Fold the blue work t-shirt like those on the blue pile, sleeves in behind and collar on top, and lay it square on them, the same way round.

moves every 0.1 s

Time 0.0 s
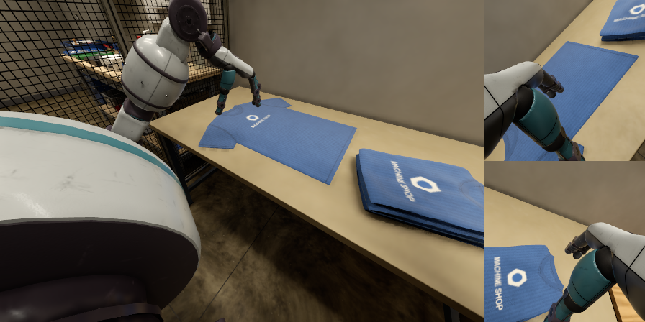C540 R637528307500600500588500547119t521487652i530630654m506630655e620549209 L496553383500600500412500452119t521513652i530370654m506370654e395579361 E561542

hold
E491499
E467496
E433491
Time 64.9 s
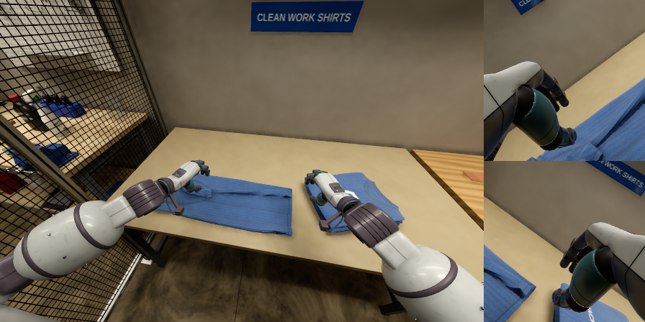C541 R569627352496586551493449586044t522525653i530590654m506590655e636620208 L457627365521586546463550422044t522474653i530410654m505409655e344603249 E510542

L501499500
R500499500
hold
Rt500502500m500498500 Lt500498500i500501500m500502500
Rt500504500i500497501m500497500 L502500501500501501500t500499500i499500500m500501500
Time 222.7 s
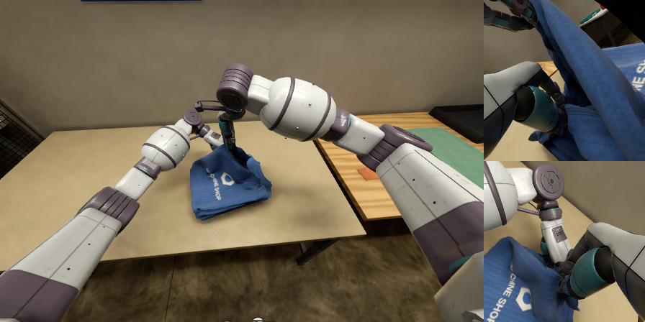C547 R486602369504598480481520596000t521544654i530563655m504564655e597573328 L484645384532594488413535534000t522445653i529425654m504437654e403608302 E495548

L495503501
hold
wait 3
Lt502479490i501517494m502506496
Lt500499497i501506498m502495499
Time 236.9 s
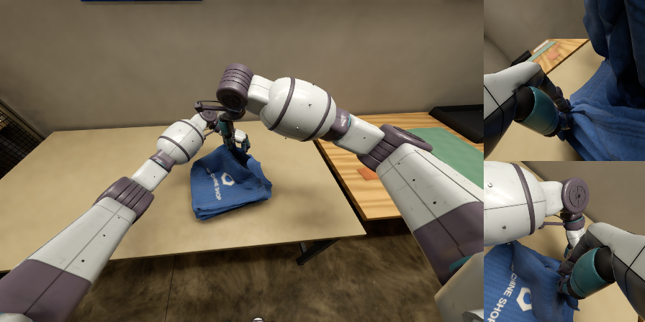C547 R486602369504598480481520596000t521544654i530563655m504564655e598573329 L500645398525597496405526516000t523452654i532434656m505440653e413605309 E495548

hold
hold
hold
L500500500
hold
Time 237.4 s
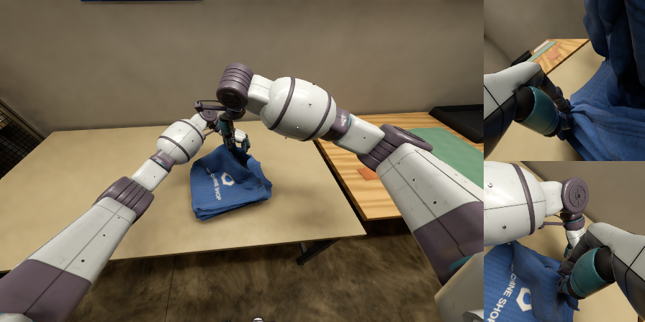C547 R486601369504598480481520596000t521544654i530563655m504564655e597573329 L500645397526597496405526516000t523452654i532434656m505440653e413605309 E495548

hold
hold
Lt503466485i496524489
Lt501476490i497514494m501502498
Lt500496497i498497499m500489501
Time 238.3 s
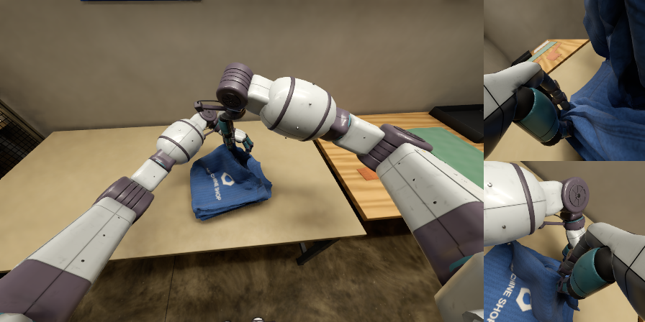C547 R486601369504598480481520596000t521544654i530563655m504564655e597573328 L500645397526597496405526516025t521463653i530418654m506418654e413605309 E495548

Li500501500m500500501
Lt500504501i500502500m500502500
Lt501498500i500501499m500501499
Lt501493499i500502499m500501499
L500504499
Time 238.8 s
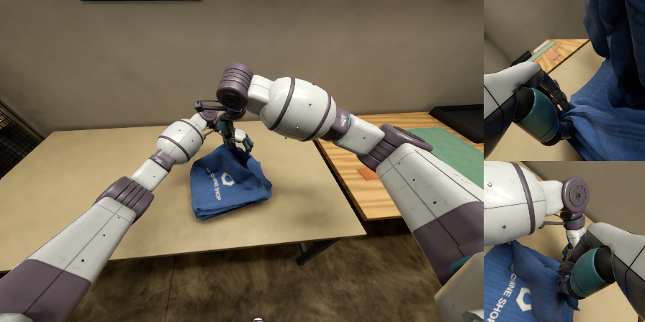C547 R486602369504598480481520596000t521544654i530563655m504564655e597573328 L500645397526597496405526516021t522461653i530420654m506420654e413605309 E495548

L501505499t501493499i500503500m500501500
L501502499t500497500i500501500
L501500499t500500501
Lt500502501
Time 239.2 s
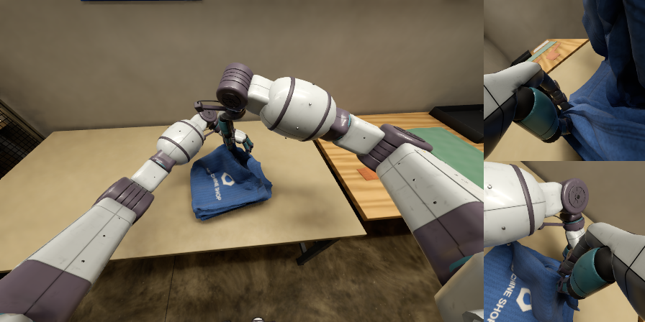C547 R486601369504598480481520596000t521544654i530563655m504564655e597573328 L500645397526597496405526516014t522456652i530422654m506421654e413605308 E495548

L500500500m500501500
Lt500502500
Li500499500
Lt500503501
L500500500i500499501
L500498501
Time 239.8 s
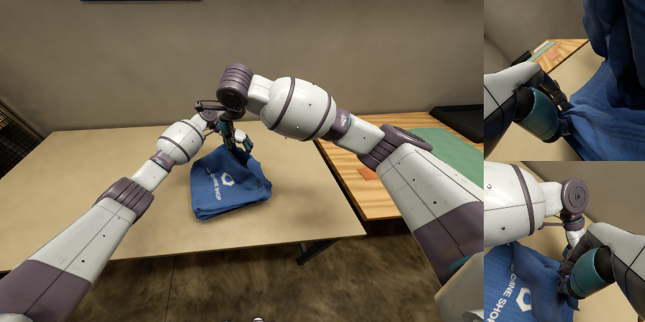C547 R486601369504598480481520596000t521544654i530563655m504564655e597573328 L500645397526597496405526516016t522458653i530420654m506421654e413605308 E495548

L500494501
L499488502
L498483502
L497479504500499500500
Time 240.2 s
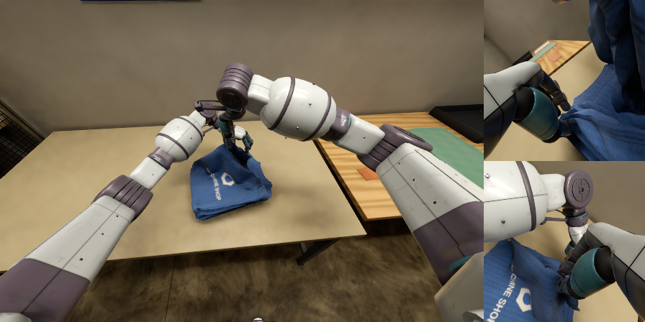C547 R486601369504598480481520596000t521544654i530563655m504564655e597573328 L499640398526597496405526516018t522459653i530420655m506421654e412604309 E495548

L495477505t500505500m500498501
L488476508500500501500
L480478511
L473481514t500502500
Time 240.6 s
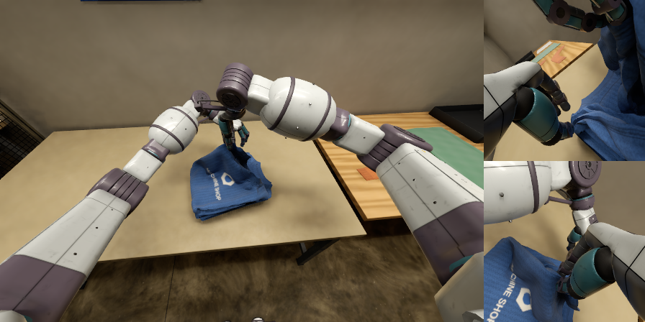C547 R486601369504598480481520596000t521544654i530563655m504564655e597573328 L493630402525597496404525515023t521464653i530420655m506420655e410599312 E495548

L470486513500500501500
L469491512
L469495510500500501500e489487503
L469498509500500501500
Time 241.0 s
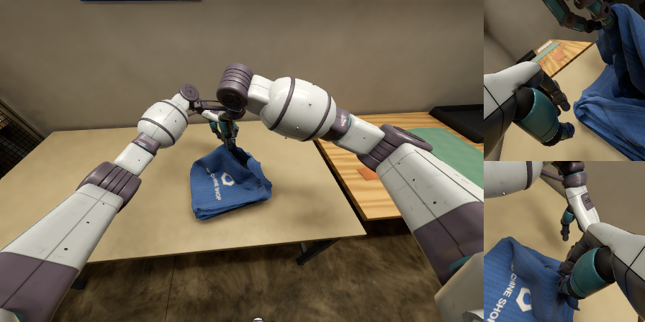C547 R486602369504598480481520596000t521544654i530563655m504564655e597573328 L480627407524597496404524515024t521464653i530420655m506420655e406594314 E495548

L469497508500500501500
L468499506500500502500
L467499506
L467498505
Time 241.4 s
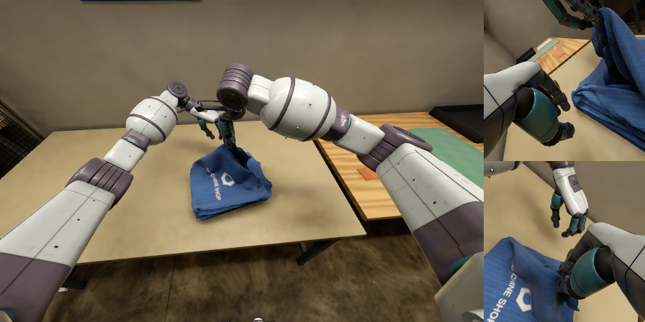C547 R486602369504598480481520596000t521544654i530563655m504564655e597573328 L466626410522597497404522515024t521464653i530420655m506420655e402590314 E495548

L467499504500500501500
L468499503
L470500503
L475500502500500501500
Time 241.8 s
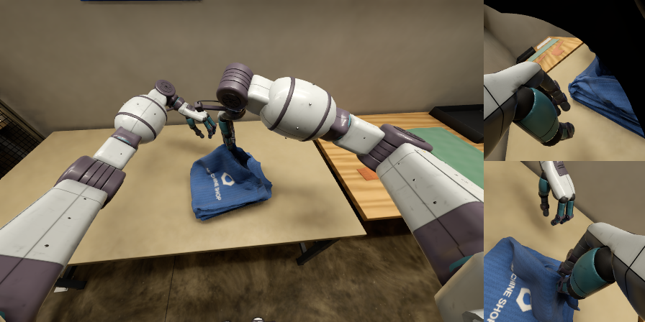C547 R486602369504598480481520596000t521544654i530563655m504564655e598573328 L453626411522598497404522515024t521464653i530420655m506420655e398587313 E495548

L480500501
L487499500
L492500500500500501500
hold
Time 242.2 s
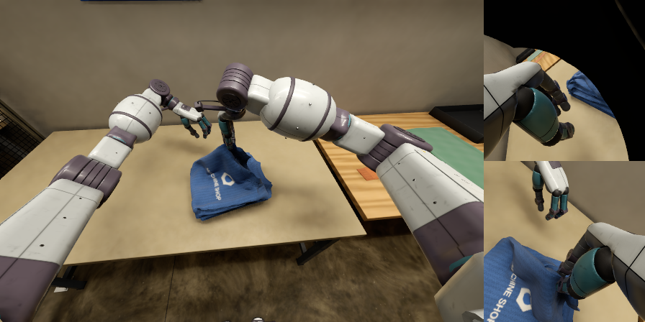C547 R486602369504598480481520596000t521544654i530563655m504564655e598573328 L448626411521598497403521515024t521464653i530420655m506420655e397586313 E495548

L499500500
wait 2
R500500501
R501501502499500500500
R502501505 L499500500
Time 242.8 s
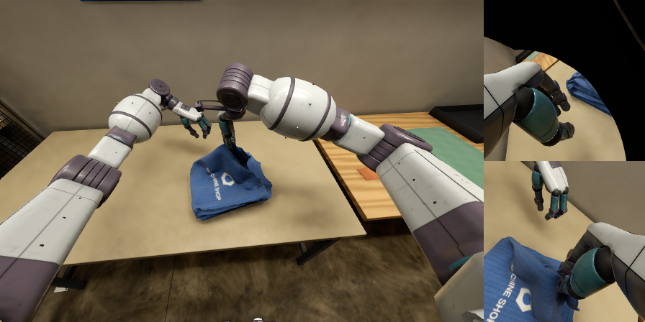C547 R486602370504598479481521596000t521544654i530563655m504564655e597573328 L448626411520598497403521515024t521464653i530420655m506420655e396586313 E495548

R502502508498500500500 L498500500
R503503511497500500500 L497500500
R504504513497499499500 L497500500e496497500
R505506515497499499500 L497500500
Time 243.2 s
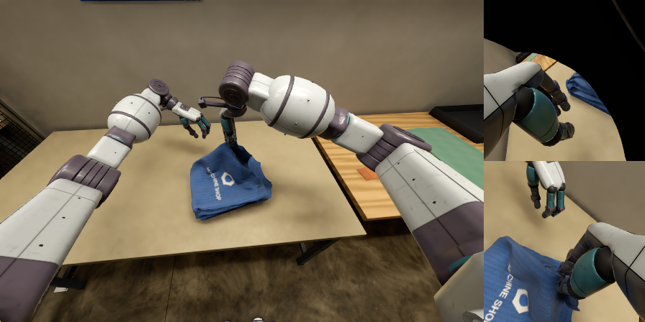C547 R488603374505597476481525595000t521544655i530563655m504564655e597573329 L447626411520598497403521515024t521464653i530420655m506420655e396585313 E495548

R506507517496499499500 L496500501500499500500
R506508518495499499500 L496501500
R507509520495499499500 L496500500
R506511520495498499500 L495500500
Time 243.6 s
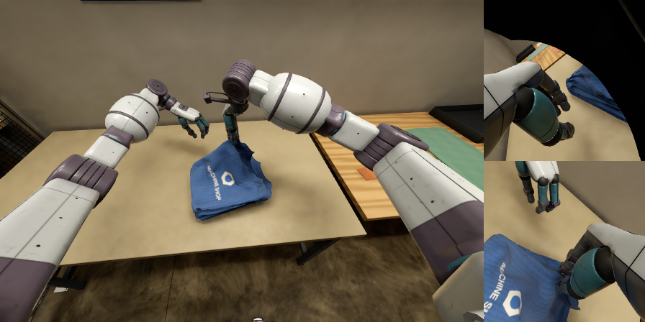C547 R490606381507595469480532593000t521544655i530563655m504564655e595573329 L445626411520598497403520515024t521464653i530420655m506420655e395585313 E495548

R507512519495498499500 L495500501
R506513518496498499500 L495500500
R506514518496498499500 L495499500
R505515518495498499500 L495500500500499500500
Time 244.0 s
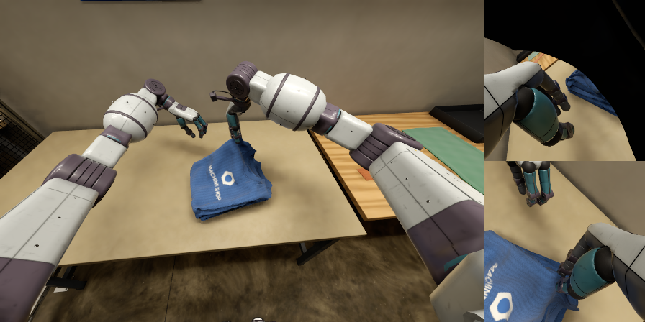C547 R493611388509592462477539589000t521544655i530563655m504563655e593574330 L443626411520598497403521515024t521464653i530420655m506420655e394584313 E495548

R505515517495498499500e491498504 L495500500
R505516516495498498500 L495500500
R505516516495498498500 L495499500
R504518515494497498500 L496500500
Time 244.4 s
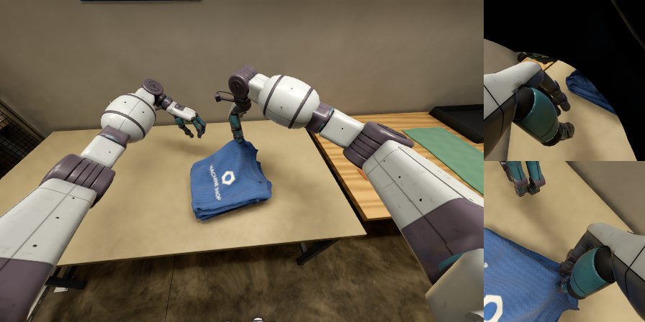C547 R496618395513588455476547585000t521544655i530563655m504563655e588574332 L441626412520598497403521514024t521464653i530420655m506420655e393584312 E495548

R503518515495497498500 L495501500
R503519513495498498500m503488494 L495500500
R502520512495498498500 L495500500500499500500
R503520511495498498500 L495500500
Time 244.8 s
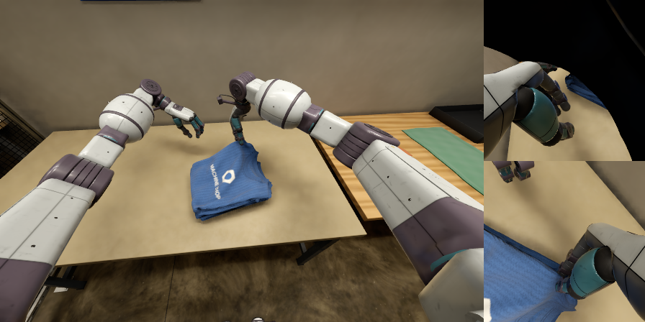C547 R497626400517584448474555579000t522544655i530563655m505563655e581575333 L439626412520598497403521513024t521464653i530420655m506420655e392584312 E495548

R502520510495498498500 L495500500
R502521509495498498500 L496500500
R500520507496498499500 L497500501
R501517506497499499500 L497500501
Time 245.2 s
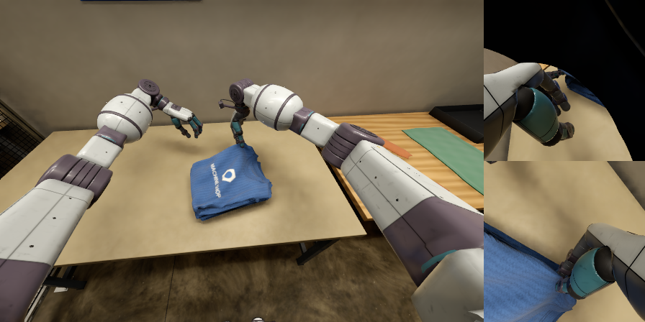C547 R498634404520579442473561574000t522544655i530563655m505563655e574576335 L437626412520598497403521513024t521464653i530420655m506420655e392584312 E495548

R500514504498499499500 L497499500
R500511503499499499500 L497499500
R500509502499499499500 L498500500
R500506502
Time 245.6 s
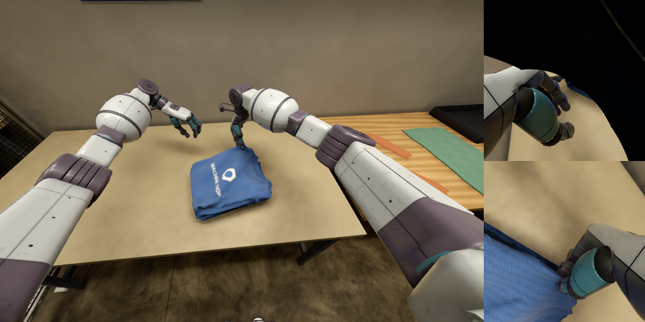C547 R498639405522577440473564572000t522544655i530563655m505563655e570578335 L436625412520598497403521513024t521464653i530420655m506420655e392583312 E495548

R500504502
L500500500
L499500500500499500500
hold
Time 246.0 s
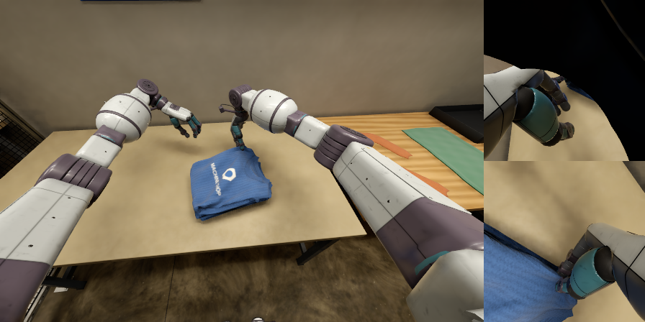C547 R498640406522577440473564572000t522544655i530563655m505563655e569578335 L436626412520598497403521512024t521464653i530420655m506420655e392584312 E495548

hold
hold
hold
R500501499
R499502498499500500500
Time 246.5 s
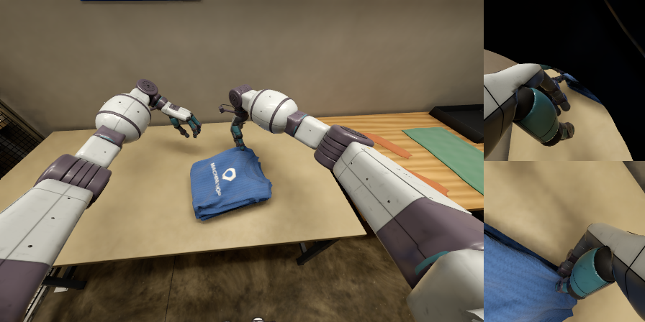C547 R498641405522577440473564572000t522544655i530563655m505563655e570578335 L436626412520598498403521512024t521464653i530420655m506420655e391584311 E495548

R498502497
R497502498e499498501
R497502498
R498501498
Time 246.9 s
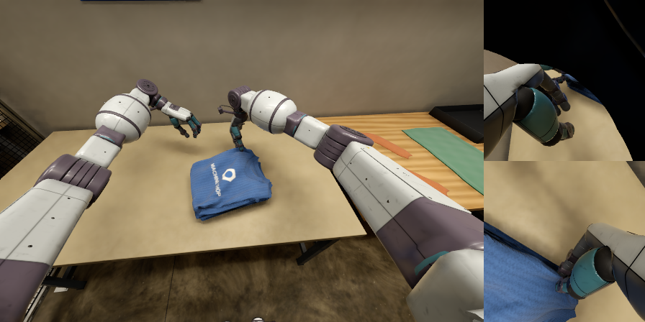C547 R497641405522576439473565571000t522544655i530563655m505563655e569578335 L436626412520598498403521512024t521464653i530420655m506420655e391584311 E495548

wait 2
R500500500
hold
Rt504538484
Rt502526489i499486494m501496496
Rt501504496i500508500m500512499
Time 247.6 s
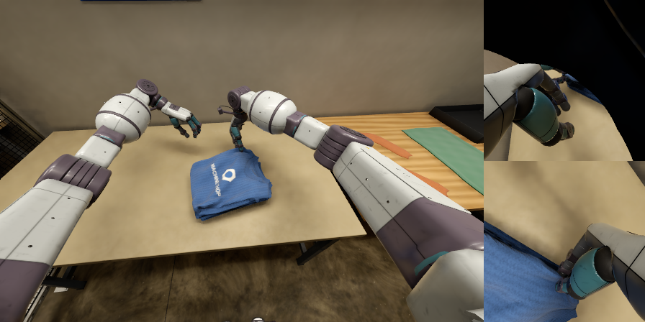C547 R497641404522576439473565571000t522544654i530564655m506565655e569578335 L436626412520598498403521512024t521464653i530420655m506420655e391584311 E495548

Rt500487499i500520500m500521501
Rt500484500i499521500m500516500
Rt499483501i499518499m500513500
Rt499494500i500507499m500505499
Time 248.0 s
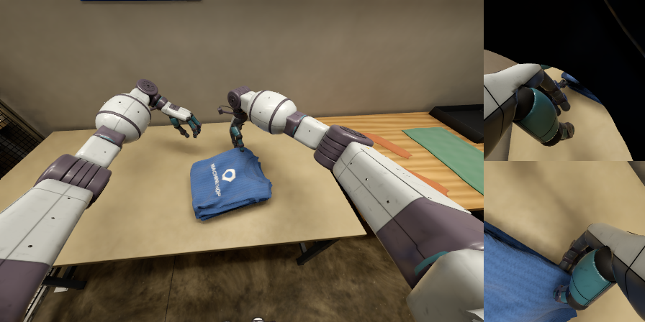C547 R497641404522576439473565571037t521529653i529587655m506585654e569578335 L436626412520598498403521512024t521464653i530420655m506420655e391584311 E495548

Rt500499500i500501500
hold
Ri500499500
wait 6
R500500502
R499500504
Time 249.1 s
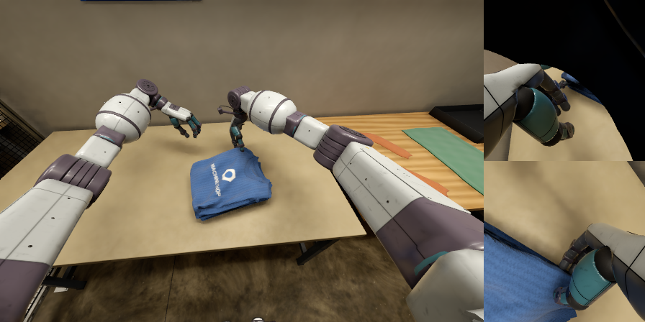C547 R497641405522576439473565571037t521529653i530586655m505586654e569578335 L436626412520598498403521512024t521464653i530420655m506420655e391584312 E495548

R498499507
R497498510 L500500500
R495496514501499499500
R494495517
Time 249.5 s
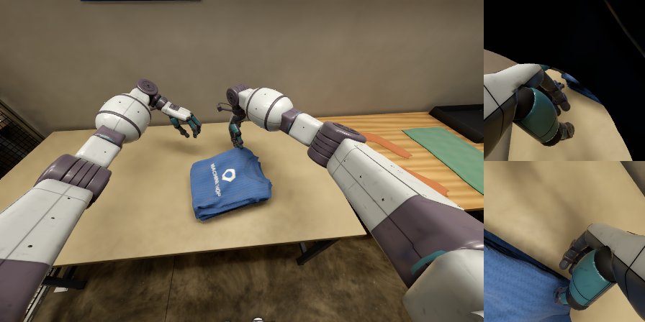C547 R495640410523576440473565571037t521529653i530586655m505586654e564576336 L436626412520598498403521512024t521464653i530420655m506420655e391584311 E495548

R493491520
R494488520
R497485517502500501500
R502483514504500502500
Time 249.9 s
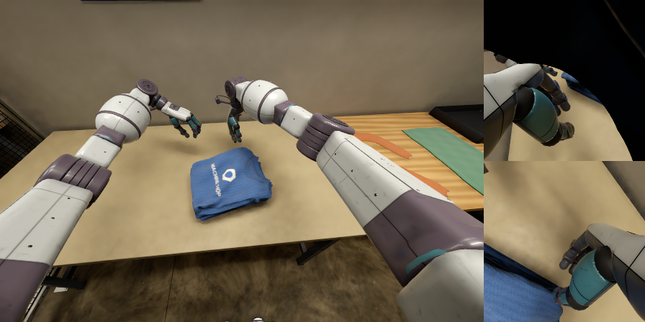C547 R494635417523577441473564572037t521529653i530586655m505586654e556571339 L436626412521598498403521512024t521464653i530420655m506420655e392584311 E495548

R505479511506500502500
R506477509507500502500
R506476508507500503500e521491501
R506476508507500503500e521490501
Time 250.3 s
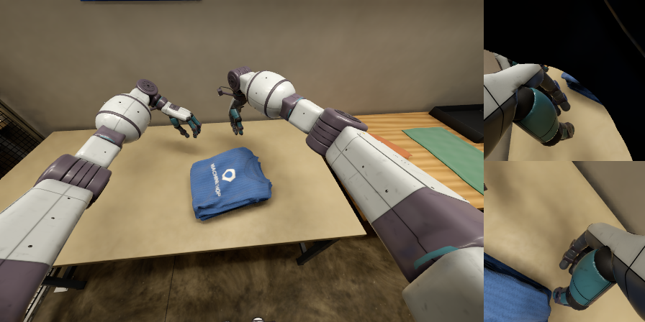C547 R496626422520583449470555578037t521529653i530586655m505586654e562568339 L436626412520598498403521512024t521464653i530420655m506420655e391584312 E495548

R506477508507500503500 L500500500
R507479507506500503500
R511480505506500502500
R513481504506500502500
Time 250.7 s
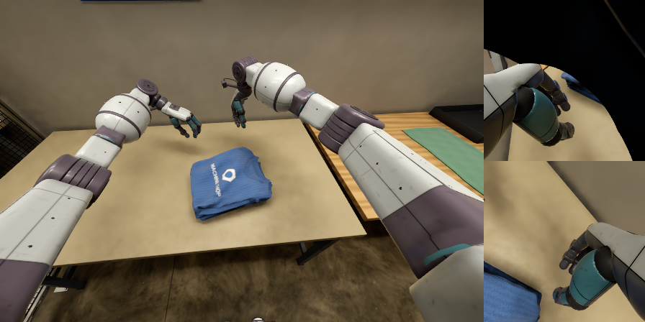C547 R499617425517589457469546583037t521529653i530586655m505586654e570565339 L436626412521598498403521512024t521464653i530420655m506420655e391584311 E495548

R515482503506500502500
R515484502505500503500
R514487501504500502500
R511491500502500501500
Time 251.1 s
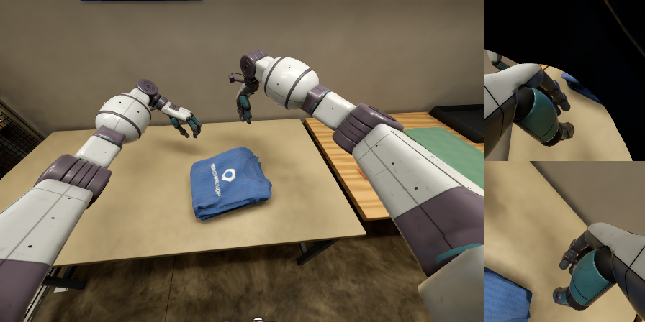C547 R505611426515592464467539586037t521529653i530586655m505586654e579564337 L436626412520598498403521512024t521464653i530420655m506420655e391584312 E495548

R507494500501500501500
R505497501501500501500
hold
hold
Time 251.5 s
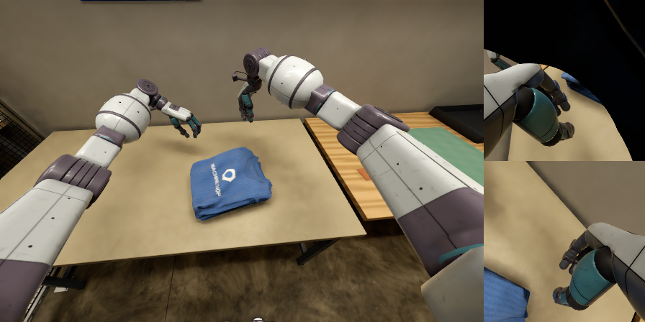C547 R507610426514593465467538587037t521529653i530586655m505586654e582564336 L436626412520598498403521512024t521464653i530420655m506420655e391584311 E495548

hold
L500500497t500503500i500497500m500497500
L500500494500499499500t500507500i500493500m500494500
L500501489500498497500m500494500
L499502484500497496500
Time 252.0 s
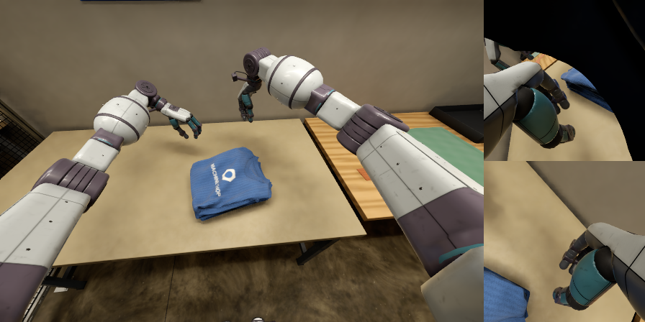C547 R507610426514593465467538586037t521529653i530586655m505586654e582564336 L436626410521598498403521511033t521469653i530416655m506415655e389586309 E495548

L499504478499496496500
L500505475499495495500
L501506474500495494500e478521470
L501507475500495494500e479519469
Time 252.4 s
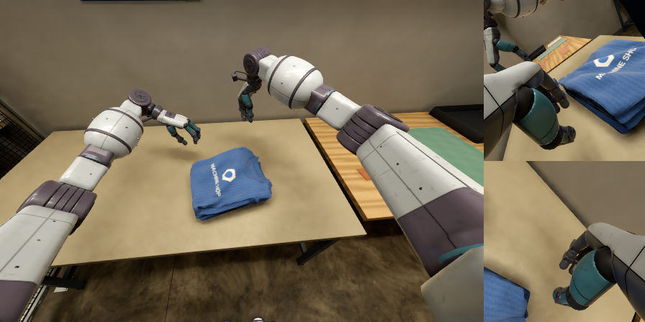C547 R507610426514593465467538586037t521529653i530586655m505586654e582564337 L436628400528596499404528504037t521471653i530413655m506413655e380595297 E495548

L501508475499495494500
R500500500 L502509476499495494500
L502510477500495493500
L502511477500495493500
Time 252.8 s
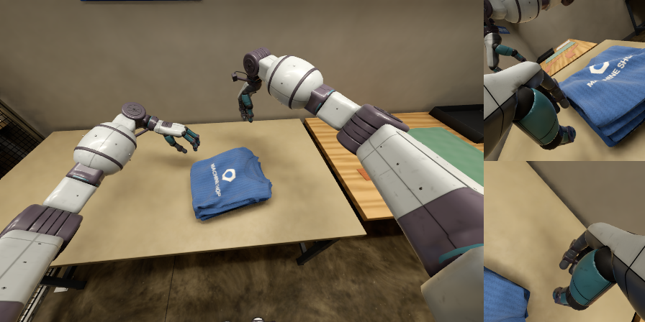C547 R507610426514593465467538586037t521529653i530586655m505586654e582564337 L437631390536593501407536497037t521471653i530413655m506413655e373603285 E495548

L502514477500494493500
L503515478501494494500
L503515481501495494500
L503512485500496495500
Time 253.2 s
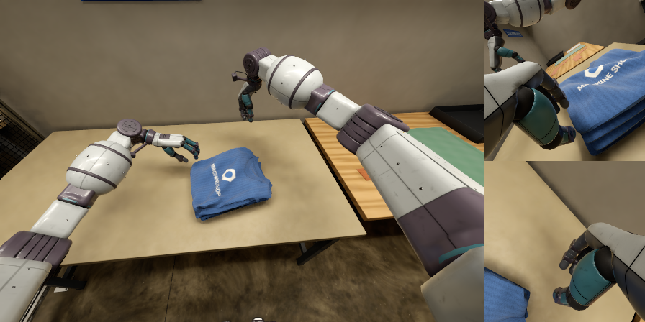C547 R507609426514593465467538586037t521529653i530586655m505586654e582564337 L439636381544590506411544490037t521471653i530413655m506413655e369611271 E495548

L501509490500497497500
L501506494500498498500
L501503497
hold
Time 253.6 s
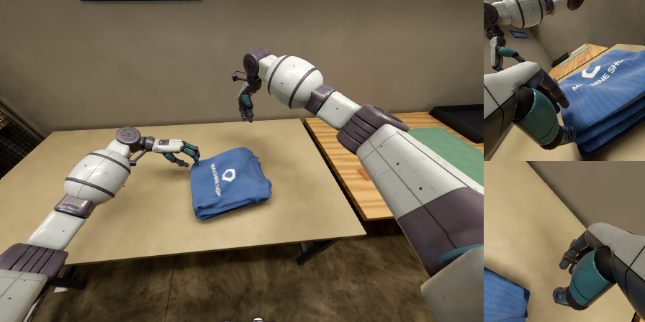C547 R507610426514593465467538587037t521529653i530586655m505586654e582564337 L439639377546588507413547487037t521471653i530413655m506413655e368613266 E495548

hold
hold
L500502500
L500504499
L500506499
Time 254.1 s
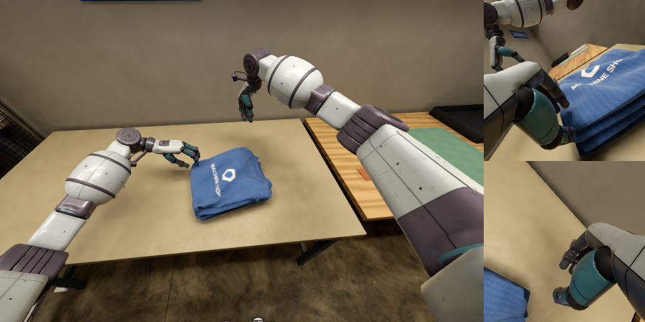C547 R507610426514593465467538586037t521529653i530586655m505586654e582564337 L440640377546588507413547487037t521471653i530413655m506413655e369614266 E495548

L500506499
L500506499e498500498
L500505498
L500505498
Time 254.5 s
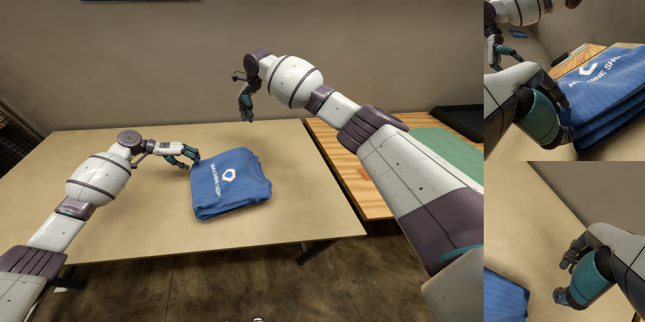C547 R507609426514593465467538586037t521529653i530586655m505586654e582564336 L439642376546588507413547487037t521471653i530413655m506413655e368614265 E495548

L500506498
L500506499
L500506499
L501504499
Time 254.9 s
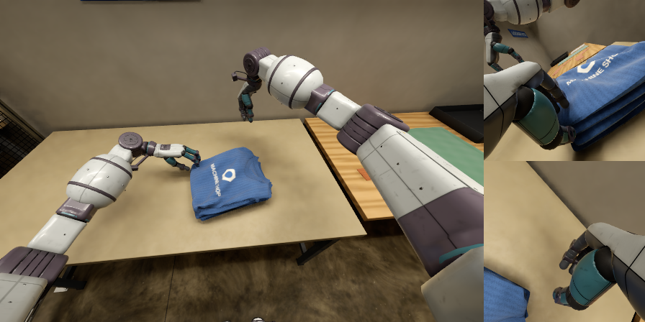C547 R507609426514593465467538586037t521529653i530586655m505586654e582564336 L439645376546588507413547487037t521471653i530413655m506413655e369615265 E495548

hold
L500500500
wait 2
Lt500496500i500504500m500504500
L501499500t500494500i500506500m500506500
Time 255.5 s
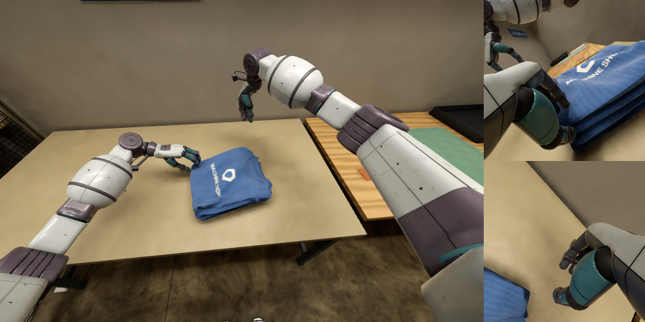C547 R507609426514593465467538586037t521529653i530586655m505586654e582564336 L440645376546588507413547487036t521470653i530414655m506414655e369615265 E495548

Li500506500m500506500
L501499500t500496500i500506500m500506500
L501499500t500496500i500506500m500506500
Lt500496500i500506500m500506500
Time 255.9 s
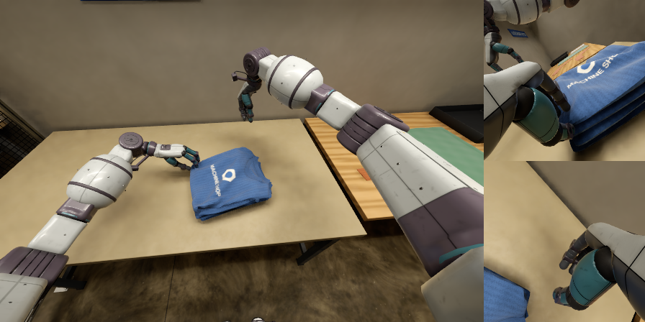C547 R507609426514593465467538586037t521529653i530586655m505586654e582564337 L440644376546588507413547487022t521464653i530422655m506422655e369615265 E495548

L501499500t500496500i500506499m500506499
Lt500495500i500507499m500507499
L501499500t500495500i500506500m500506500
Lt500495500m500505500
